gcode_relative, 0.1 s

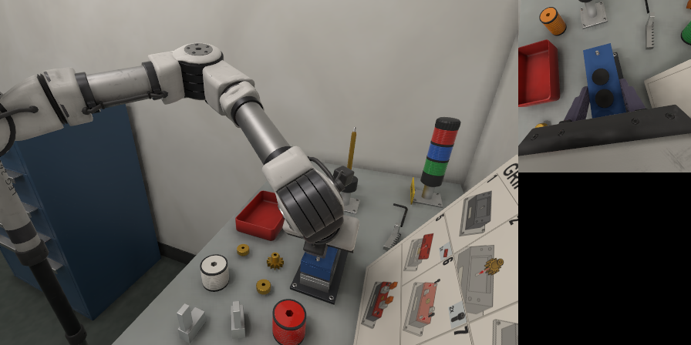R 785 -64 59, 38 54 -75, 81 -58 -1, 52. Base. Camera 594 -459 409, 14 89 -44, 99 -17 -2

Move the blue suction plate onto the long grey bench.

G91 G1 X0.1 Y0.2 Z7.6 A0.0 B0.0 C0.0 S41.8
